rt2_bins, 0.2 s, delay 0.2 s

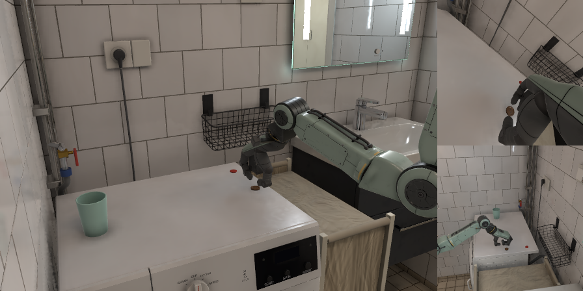R 564 140 31, 0 0 -100, 100 8 0, 19, tips 22 30 128, 23 83 130, 8 53 89, -14 48 80. Camera -280 619 474, 87 -38 -32, -40 -91 -3

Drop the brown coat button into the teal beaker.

0 138 123 114 128 128 128 212 128 128 128 128 128 128 128 128 128 128 128 128
